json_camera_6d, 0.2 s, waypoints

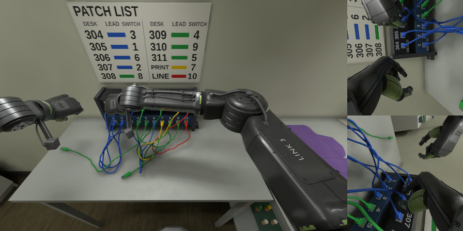R -223 -19 571, 0 7 100, -100 1 0, 3, tips 15 33 124, 16 56 126, 7 45 63, -10 43 56, -22 42 51. L -409 0 517, -55 23 80, -62 52 -58, 16, tips 15 -25 124, 15 -69 125, 6 -43 74, -10 -40 66, -22 -39 59. Base. Head 0 42. Camera 1351, 0 -75 -67
{"right": {"position": [-0.223, -0.019, 0.571], "rotation": [0.011, 0.997, -0.070, -1.000, 0.010, -0.003], "gripper": 0.003, "thumb": [0.015, 0.033, 0.124], "index": [0.016, 0.056, 0.126], "middle": [0.007, 0.045, 0.063], "ring": [-0.010, 0.043, 0.056], "little": [-0.022, 0.042, 0.051]}, "left": {"position": [-0.409, 0.000, 0.517], "rotation": [0.556, 0.818, 0.144, -0.621, 0.525, -0.582], "gripper": 0.016, "thumb": [0.015, -0.025, 0.124], "index": [0.015, -0.069, 0.125], "middle": [0.006, -0.043, 0.074], "ring": [-0.010, -0.040, 0.066], "little": [-0.022, -0.039, 0.059]}, "base": [0.000, 0.000, 0.000], "head": [0.000, 0.726]}

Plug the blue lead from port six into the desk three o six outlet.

{"right": {"position": [-0.222, -0.018, 0.571], "rotation": [0.008, 0.997, -0.071, -1.000, 0.008, -0.002], "gripper": 0.000, "thumb": [0.017, 0.051, 0.118], "index": [0.019, 0.040, 0.118], "middle": [0.006, 0.044, 0.064], "ring": [-0.011, 0.043, 0.056], "little": [-0.021, 0.041, 0.052]}, "left": {"position": [-0.409, 0.001, 0.517], "rotation": [0.555, 0.819, 0.142, -0.622, 0.523, -0.582], "gripper": 0.015, "thumb": [0.015, -0.025, 0.124], "index": [0.015, -0.068, 0.125], "middle": [0.006, -0.043, 0.073], "ring": [-0.010, -0.040, 0.065], "little": [-0.021, -0.039, 0.059]}, "base": [0.000, 0.000, 0.000], "head": [0.000, 0.726]}
